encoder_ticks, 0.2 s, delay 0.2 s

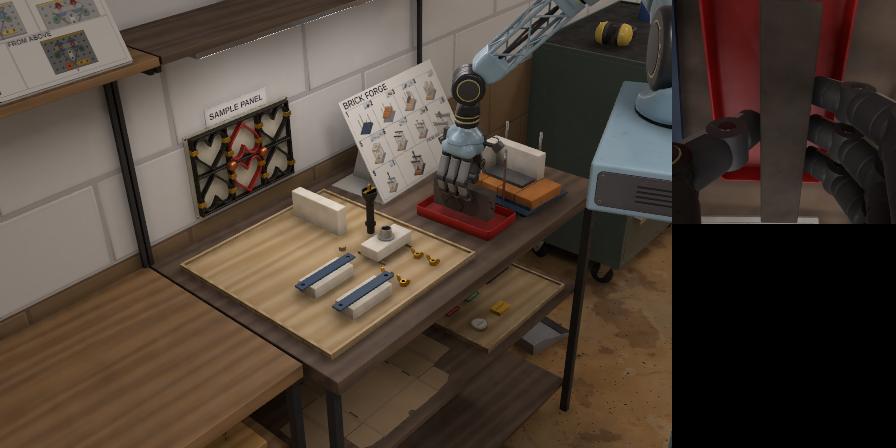R joints 76 80 46 98 -84 45 -56, 547 -419 95, 1 1 -100, 30 95 1, 26, tips 0 -26 175, 30 23 178, 0 23 178, -30 24 178. Torso joints 856. Base. Camera 59 1307 1052, 38 -77 -51, -91 -42 -5
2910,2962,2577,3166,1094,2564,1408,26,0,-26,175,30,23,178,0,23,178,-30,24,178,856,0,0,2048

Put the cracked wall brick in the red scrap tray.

2903,2987,2565,3147,1076,2555,1412,11,0,0,165,30,9,173,0,9,173,-30,10,173,856,0,0,2048
